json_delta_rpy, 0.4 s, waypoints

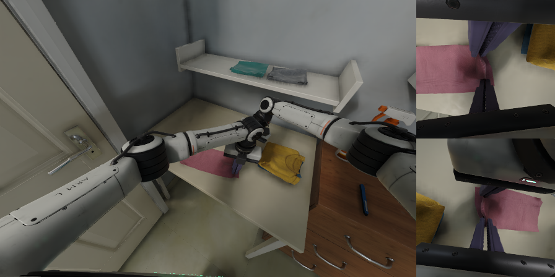R 572 -116 852, -12 34 -93, 26 92 30, 8. L 486 -100 831, 4 4 -100, -20 -98 -5, 3. Base. Head 3 46. Camera 151 4 1375, 70 3 -72, 5 -100 0

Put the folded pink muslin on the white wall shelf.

{"right": {"position": {"x": 0.0, "y": 0.4, "z": 0.2}, "rotation": {"roll": -0.1, "pitch": 0.0, "yaw": 0.0}, "grip": 0.04}, "left": {"position": {"x": 0.8, "y": -2.6, "z": -2.0}, "rotation": {"roll": -0.4, "pitch": 1.1, "yaw": 0.1}, "grip": 0.39}, "head": {"pan": 0.1, "tilt": 0.0}}
